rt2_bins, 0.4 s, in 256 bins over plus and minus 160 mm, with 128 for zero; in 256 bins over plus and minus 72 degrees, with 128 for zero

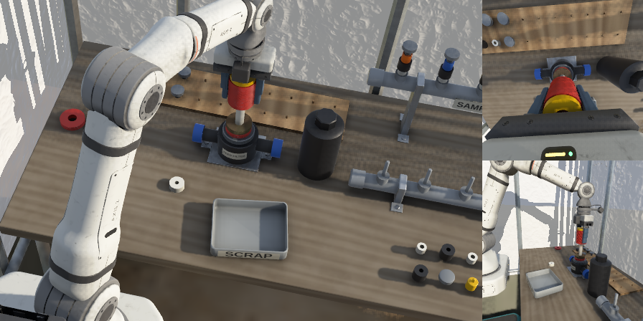R 543 -182 179, -1 -1 -100, 0 -100 1, 54. Camera -530 -320 1354, 61 7 -79, 19 -98 6

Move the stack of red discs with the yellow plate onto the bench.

0 125 138 164 128 128 128 153
